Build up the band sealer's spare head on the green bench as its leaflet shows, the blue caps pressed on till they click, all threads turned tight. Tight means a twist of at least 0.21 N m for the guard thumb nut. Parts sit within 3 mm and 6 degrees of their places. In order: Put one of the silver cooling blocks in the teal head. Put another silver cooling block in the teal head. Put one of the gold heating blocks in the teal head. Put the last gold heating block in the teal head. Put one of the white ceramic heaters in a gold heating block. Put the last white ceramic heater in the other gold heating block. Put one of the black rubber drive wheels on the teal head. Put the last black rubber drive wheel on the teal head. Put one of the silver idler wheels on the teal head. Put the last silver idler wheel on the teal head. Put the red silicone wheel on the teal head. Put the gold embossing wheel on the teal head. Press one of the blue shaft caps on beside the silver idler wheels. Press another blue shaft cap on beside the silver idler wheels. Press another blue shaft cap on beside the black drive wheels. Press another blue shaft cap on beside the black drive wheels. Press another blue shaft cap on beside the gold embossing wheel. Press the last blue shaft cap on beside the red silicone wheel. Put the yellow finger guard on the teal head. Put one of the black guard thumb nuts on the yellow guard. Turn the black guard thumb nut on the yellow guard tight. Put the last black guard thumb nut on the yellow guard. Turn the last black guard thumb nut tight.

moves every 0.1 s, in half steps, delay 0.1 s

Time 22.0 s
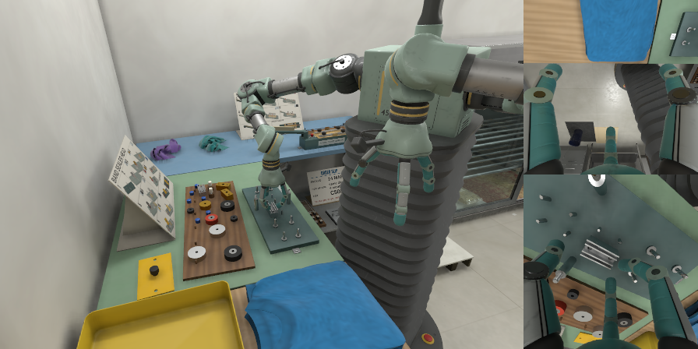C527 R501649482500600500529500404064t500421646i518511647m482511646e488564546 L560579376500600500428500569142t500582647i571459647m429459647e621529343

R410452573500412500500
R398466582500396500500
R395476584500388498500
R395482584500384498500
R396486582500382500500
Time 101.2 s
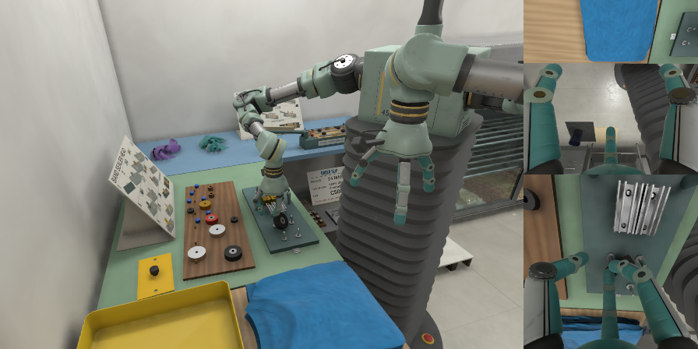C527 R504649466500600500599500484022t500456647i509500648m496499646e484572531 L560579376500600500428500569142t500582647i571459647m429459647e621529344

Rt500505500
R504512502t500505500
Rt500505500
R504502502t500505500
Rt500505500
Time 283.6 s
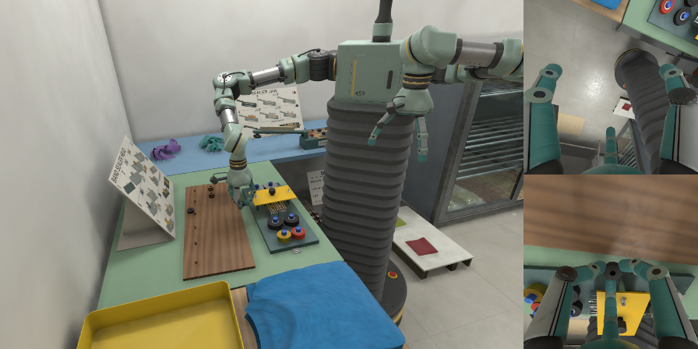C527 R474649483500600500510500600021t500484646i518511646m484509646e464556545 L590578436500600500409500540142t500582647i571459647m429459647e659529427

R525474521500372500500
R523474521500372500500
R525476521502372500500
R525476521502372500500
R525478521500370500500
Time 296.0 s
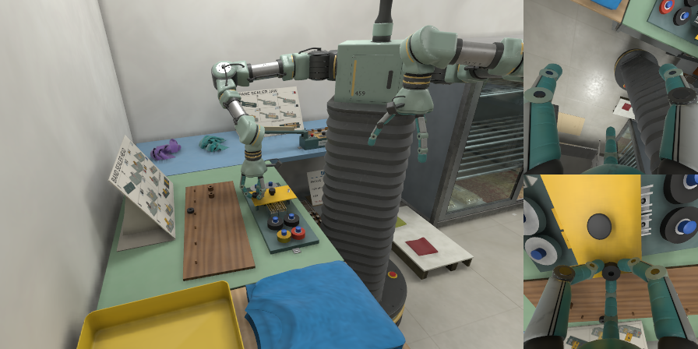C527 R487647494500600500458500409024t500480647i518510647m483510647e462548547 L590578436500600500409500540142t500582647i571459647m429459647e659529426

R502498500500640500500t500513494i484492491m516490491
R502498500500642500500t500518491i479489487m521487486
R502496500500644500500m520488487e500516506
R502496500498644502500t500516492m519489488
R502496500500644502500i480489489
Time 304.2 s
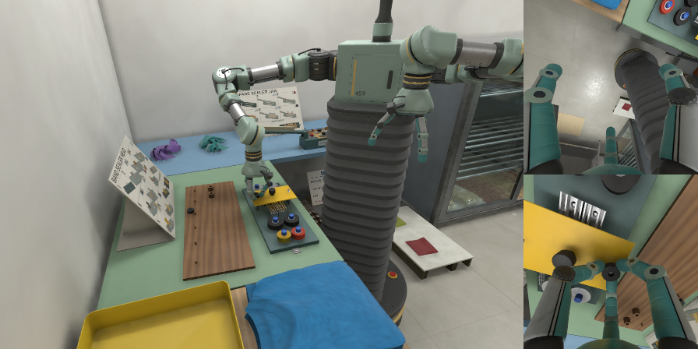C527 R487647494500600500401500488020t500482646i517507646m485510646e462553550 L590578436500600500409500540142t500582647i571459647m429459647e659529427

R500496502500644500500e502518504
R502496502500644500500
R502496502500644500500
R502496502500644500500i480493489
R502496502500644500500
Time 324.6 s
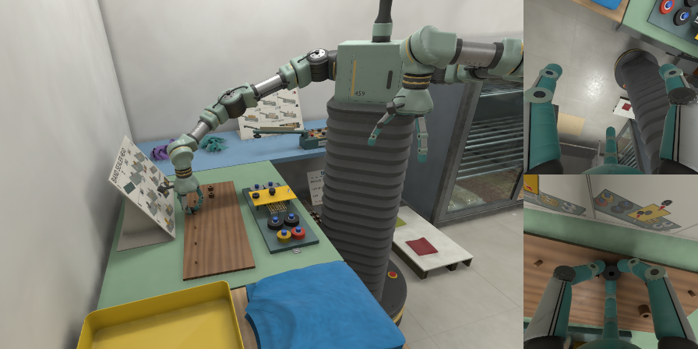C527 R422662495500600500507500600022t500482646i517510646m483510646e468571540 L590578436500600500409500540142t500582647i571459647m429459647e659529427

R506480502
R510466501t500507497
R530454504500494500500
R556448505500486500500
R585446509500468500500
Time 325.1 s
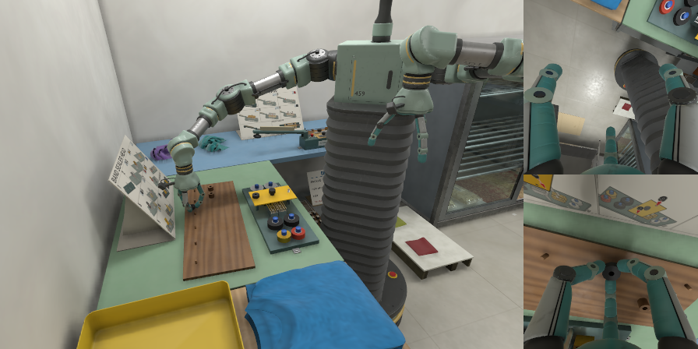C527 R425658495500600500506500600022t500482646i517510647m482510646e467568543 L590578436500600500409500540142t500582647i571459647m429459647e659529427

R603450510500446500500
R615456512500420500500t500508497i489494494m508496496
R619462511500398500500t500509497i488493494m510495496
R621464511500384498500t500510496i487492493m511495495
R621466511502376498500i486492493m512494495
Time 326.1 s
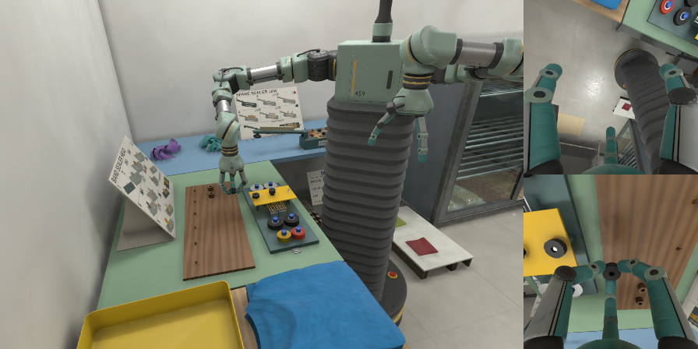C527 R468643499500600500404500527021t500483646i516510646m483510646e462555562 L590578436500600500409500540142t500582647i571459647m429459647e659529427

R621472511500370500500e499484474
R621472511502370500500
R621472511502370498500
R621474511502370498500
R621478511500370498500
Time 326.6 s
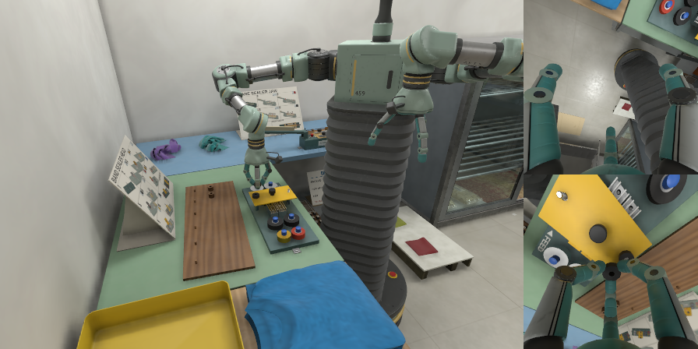C527 R491638501499600500419500442021t500483646i516510646m483510646e462552559 L590578436500600500409500540142t500582647i571459647m429459647e659529427

R621482513500372500500
R619488511500378500500
R603502510500394500500
R583516509502414500500
R552528507502440500500t500508497i488492494m510496496
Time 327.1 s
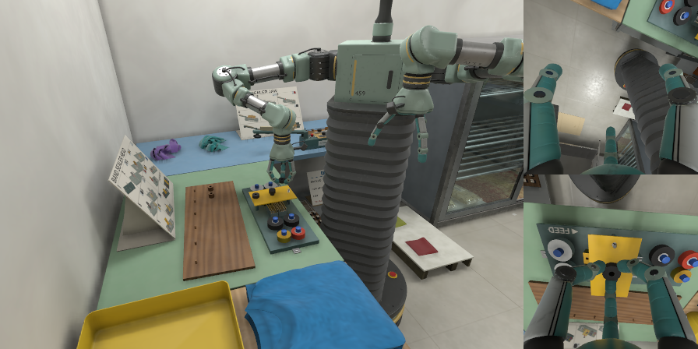C527 R514637503499600500488500401021t500483646i516510646m483510646e463551545 L590578436500600500409500540142t500582647i571459647m429459647e659529427

R528530504500462498500t500506498i490493495m508498497
R512524503500482498500
R504516504t500507497
R502510504
R502508502
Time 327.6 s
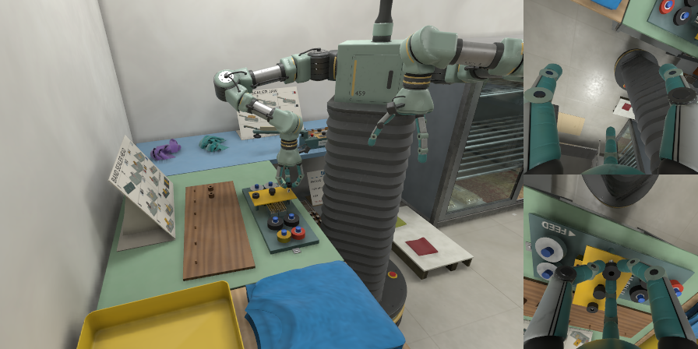C527 R519642503500600500510500401022t500482646i517509646m483510646e465554538 L590578436500600500409500540142t500582647i571459647m429459647e659529426

hold
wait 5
R500498502
hold
hold
Ri489494494m507496497
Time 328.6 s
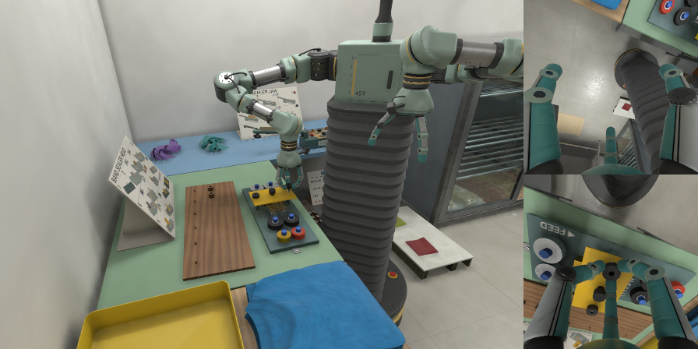C527 R518643503500600500510500401022t500482646i517510646m483511646e465555538 L590578436500600500409500540142t500582647i571459647m429459647e659529426

R502498500
hold
hold
R502498502
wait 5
R502498502
R502500502
R502502502
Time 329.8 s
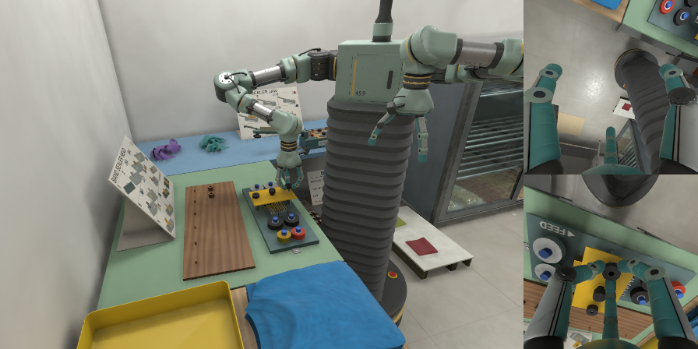C527 R518643503500600500510500401022t500482646i516510646m482510646e465555538 L590578436500600500409500540142t500582647i571459647m429459647e659529426

R502504502
R502506502i490494495m508498497
R502508502
R502508502
R502510502
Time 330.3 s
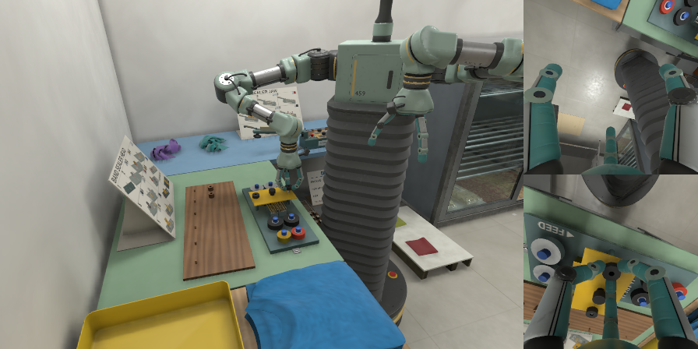C527 R518645503500600500510500401022t500483646i516510646m483510646e465556538 L590578436500600500409500540142t500582647i571459647m429459647e659529426

R502510502
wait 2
Rt499508496i489493494m508497497
Rt499509496i487492493m509496496
Rt499510495i486492492m510495495
Ri485491492m511494495
hold
Rt499509496i487492493m509496496
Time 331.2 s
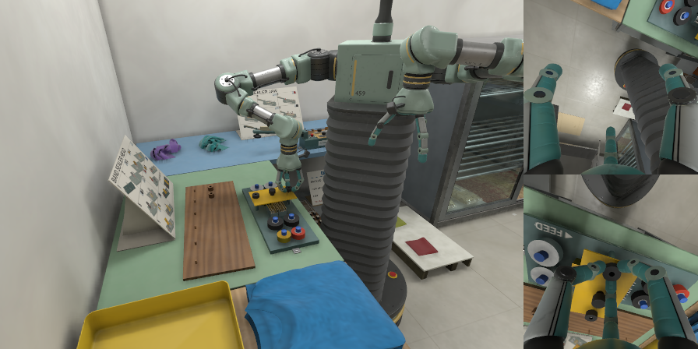C527 R518646503500600500510500401021t500483646i516510646m483510646e465557537 L590578436500600500409500540142t500582647i571459647m429459647e659529426

R502500502500518502500t499513494i481489490m515492493
R502500500500560502500t499516492i478487487m518490490
R504500500500600500500
R504500500498626500500
R502500500498636500500
R502498500498640500500
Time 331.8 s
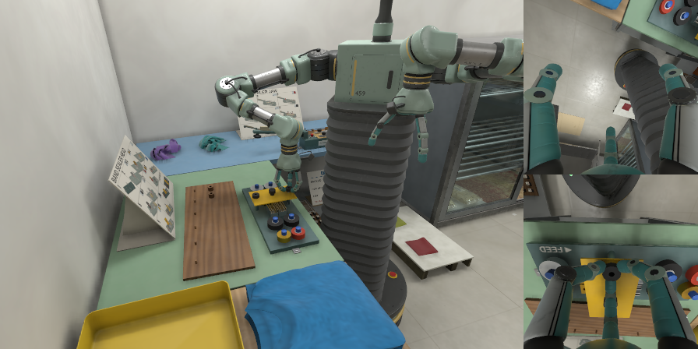C527 R519646503500600500469500405020t500483646i516510646m483510646e465561540 L590578436500600500409500540142t500582647i571459647m429459647e659529426

R502498500500642500500t499516492m519491491
R502500500500644502500
R502500500500644502500
R500500500498642502500
R500500500498642500500
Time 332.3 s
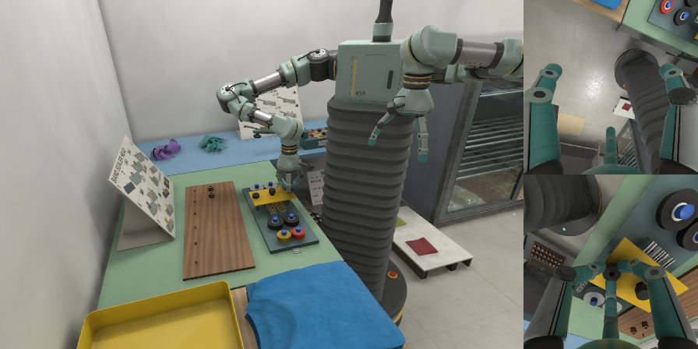C527 R519646503500600500404500471020t500483646i516510646m483510646e466568544 L590578436500600500409500540142t500582647i571459647m429459647e659529426

R500500500498642500500
R500500500498642500500
R498500500500642500500
R498500500500640500500
R498500502500640500500
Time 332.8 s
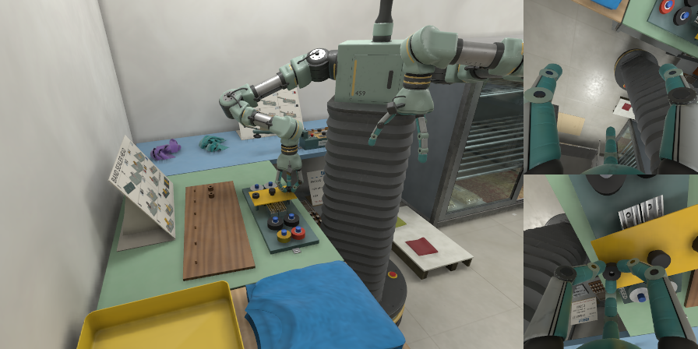C527 R519646503500600500422500563020t500483646i516509646m484510646e468575549 L590578436500600500409500540142t500582647i571459647m429459647e659529426

R498500502500642502500
R498500502500642502500
R500500502500642502500
R500500504498642502500
R500500504498642500500e515532515
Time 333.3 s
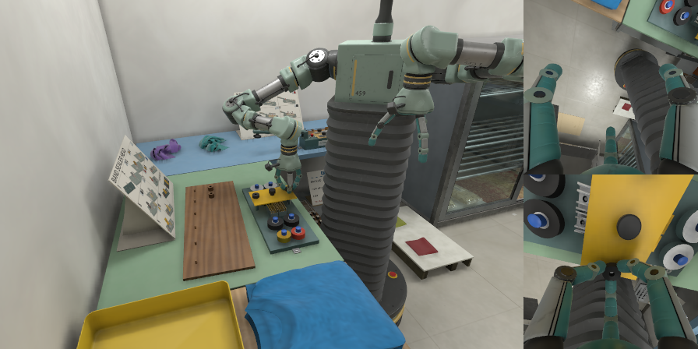C527 R518647502500600500508500600020t500483646i516510646m483510646e470582553 L590578436500600500409500540142t500582647i571459647m429459647e659529426

R500500504498642500500e511522509
R500500504500642500500e506512504
R502500504500640500500e504508500
R502500504500640500500e504506500
R502500504500640500500e504506498
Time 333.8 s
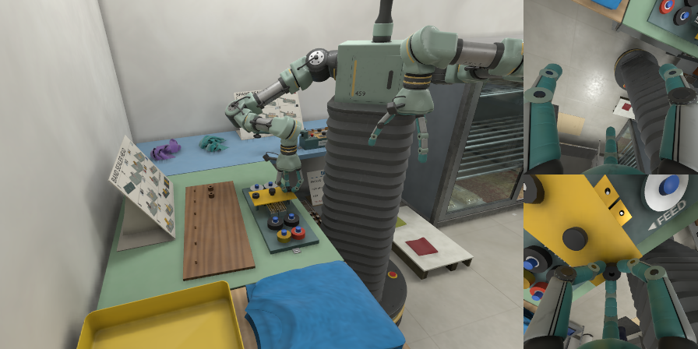C527 R518647503500600500587500550020t500483646i516510646m483510646e472586556 L590578436500600500409500540142t500582647i571459647m429459647e659529427

R504500504500642500500e502504498
R504500504500642500500e502500496
R504500504500622500500
R504500502500582500500e502502496
hold
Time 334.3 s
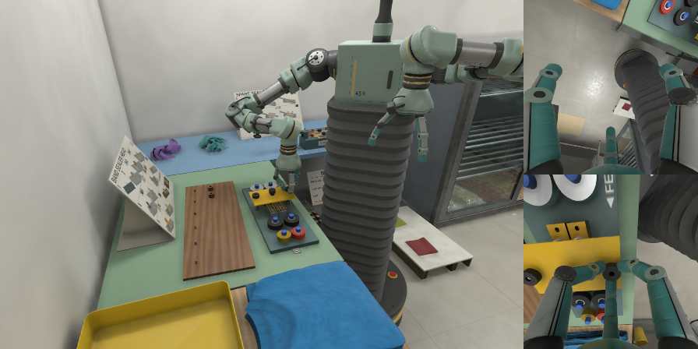C527 R518647503500600500591500459020t500483646i516509646m484510646e472587556 L590578436500600500409500540142t500582647i571459647m429459647e659529427

hold
hold
hold
Rt499516492i477489486m518491490
R502498502500500500500
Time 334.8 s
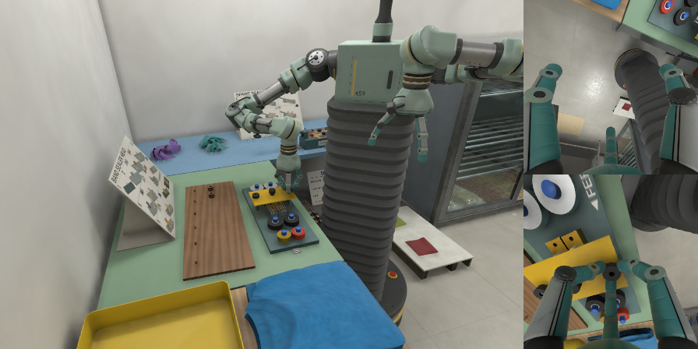C527 R518647503500600500582500442020t500483646i516509646m484510646e472587556 L590578436500600500409500540142t500582647i571459647m429459647e659529427

hold
hold
hold
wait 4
R502498502500498500500t500512494i483490490m514493493
R504500500500494500500t500504498i494497497m505498498
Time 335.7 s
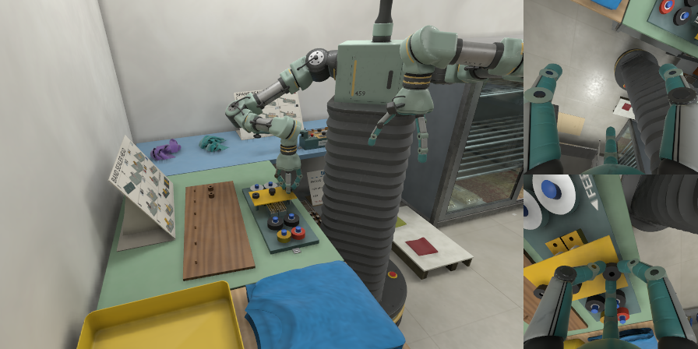C527 R518647503500600500582500442020t500483646i516510646m483510646e472587556 L590578436500600500409500540142t500582647i571459647m429459647e659529427

R504500500500492500500t500499500i501500500m499500500
R504500500500486500500t500498500i502501500m498501500
R504500500500454500500t500497500i502502500m498502500
R502500500500418500500t500496500i503502500m497503500
R502498500500386500500
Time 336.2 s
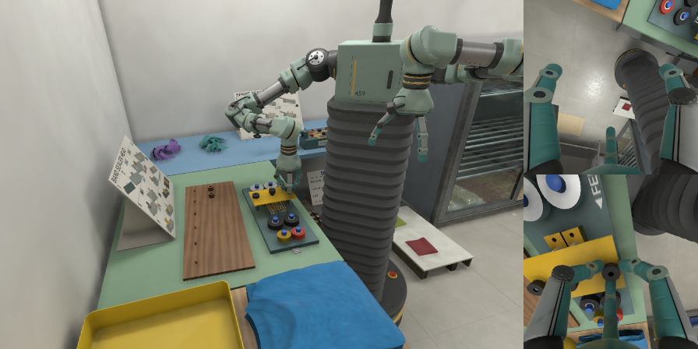C527 R518647503500600500587500450026t500480646i518511646m481511646e472586555 L590578436500600500409500540142t500582647i571459647m429459647e659529427

R500496500500370500500t500497500m499501500
R502496502500362500500t500497500i502500500m499500500
R500496502500358500500
R502496502500356500500
R502498502500356500500
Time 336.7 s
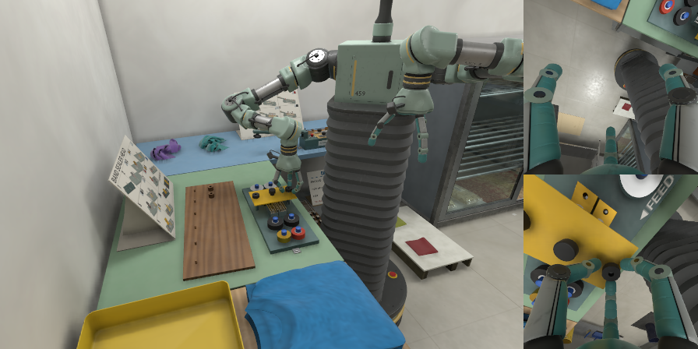C527 R518647503500600500595500533033t500476646i521512646m479512646e469580552 L590578436500600500409500540142t500582647i571459647m429459647e659529427

R502498502500356500500
R502498502500356500500e488458473
R502496502500356500500
R502496502500358500500
R502496502500358500500
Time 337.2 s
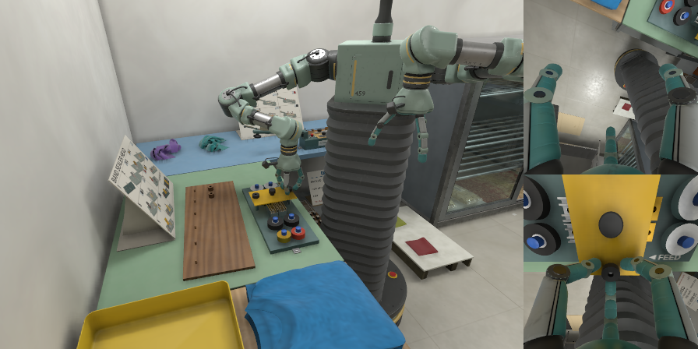C527 R518647503500600500515500599033t500475646i522512646m479512646e467572548 L590578436500600500409500540142t500582647i571459647m429459647e659529427

R502498502500356500500
R502498502500356500500
R502498502502356500500
R500498500502356500500
R500496500500356500500
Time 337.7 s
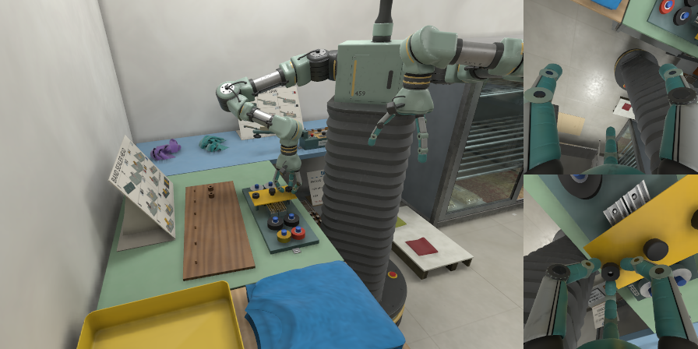C527 R518647503500600500426500567033t500475646i522512646m479512646e466566543 L590578436500600500409500540142t500582647i571459647m429459647e659529427

R502496500500356500500e500460466
R502496502500356500500
R502498502500358500500
R502498502502358500500
R502498502500358500500
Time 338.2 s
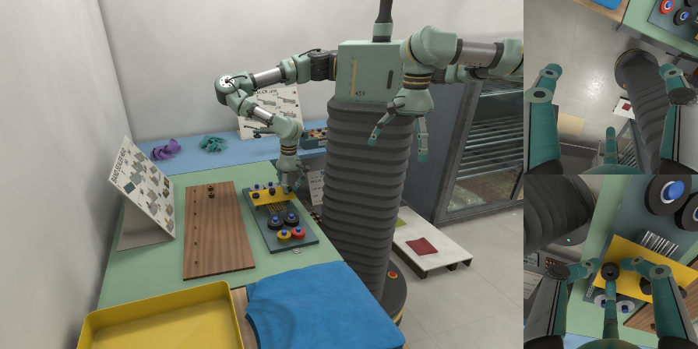C527 R518647503500600500403500476033t500475646i522512646m479512646e465558537 L590578436500600500409500540142t500582647i571459647m429459647e659529427

R502496502500356500500e506468470
R500496502500356500500e503480484
R502496502502356500500e503488486
R502498502502356500500e503486484
R502498502500364500500
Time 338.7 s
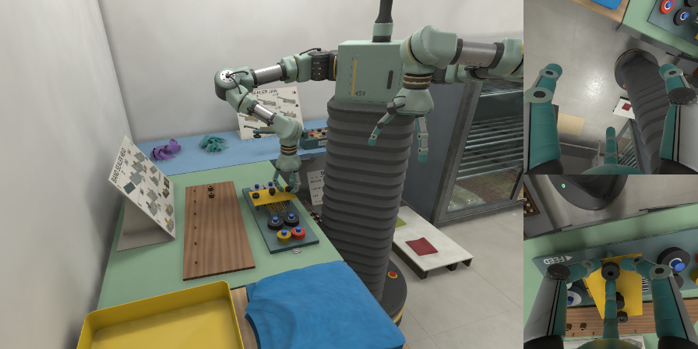C527 R518647503500600500467500406033t500475646i522512646m479512646e466552533 L590578436500600500409500540142t500582647i571459647m429459647e659529427

R502498500500400500500
R502498502
hold
R500498502500492500500
hold
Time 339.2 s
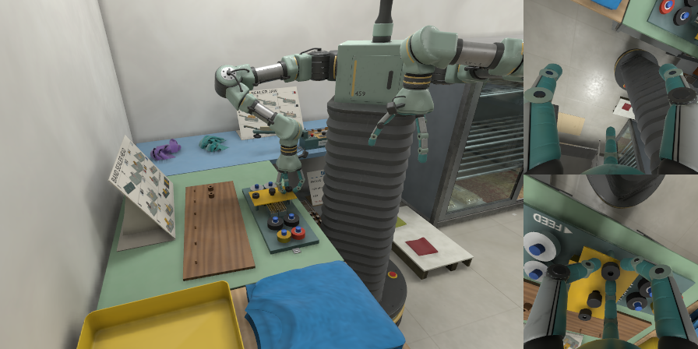C527 R518647503500600500519500402033t500475646i522512646m479512646e467549530 L590578436500600500409500540142t500582647i571459647m429459647e659529427

hold
hold
R502496502500502502500t500503500i497499500m503498500
R504496502500506502500t500504500i497498500
R504496502500506500500m503498500
R502498502500514500500t500504500i497498500m504498500
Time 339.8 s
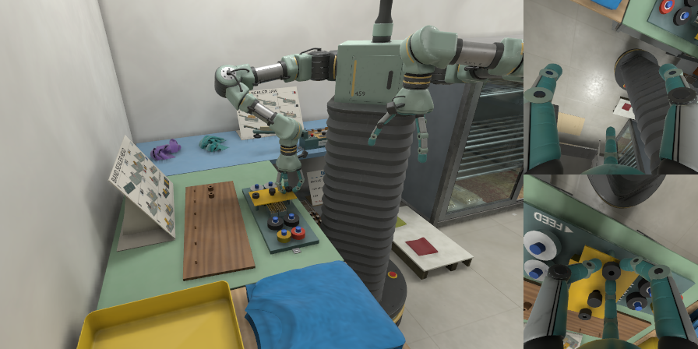C527 R518647503499600500520500402031t500476646i521512646m480512646e467549530 L590578436500600500409500540142t500582647i571459647m429459647e659529427

R502498502500546500500t500504500i497498500
R502498502500586500500t500504500i496498500m504498500
R502498502498620500500t500499500i500501500m504498500
R502498502498638500500t500503498i496498498m504498498
R502500502498646500500t500510496i488494494m512493494
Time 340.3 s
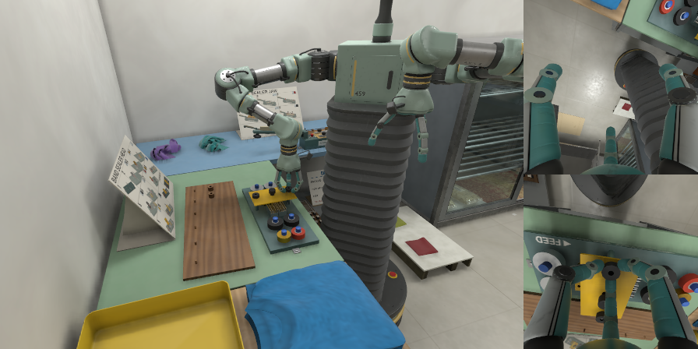C527 R518647503500600500482500402024t500480647i518510647m483510647e466553533 L590578436500600500409500540142t500582647i571459647m429459647e659529427

R502498502500648500500t500517492i480489488m518489488
R502498500500650500500t500518492i479488488m520488488
R502498500500650502500
R502498500498650502500
R502498500498650502500
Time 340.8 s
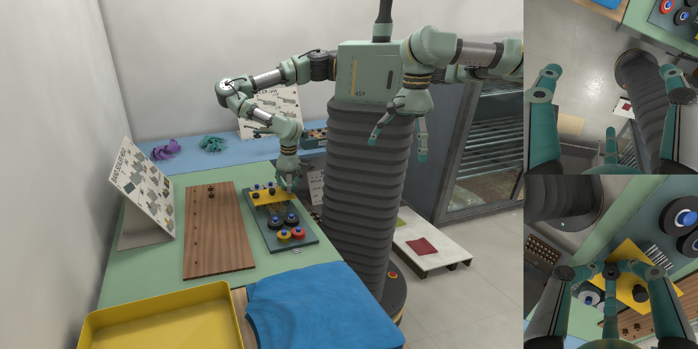C527 R518647503500600500411500454020t500481646i517509646m485508646e465562540 L590578436500600500409500540142t500582647i571459647m429459647e659529427

R502498500498650502500
R500498498498652500500
R500498498498652500500
R500498500498652500500
R500498500500650502500
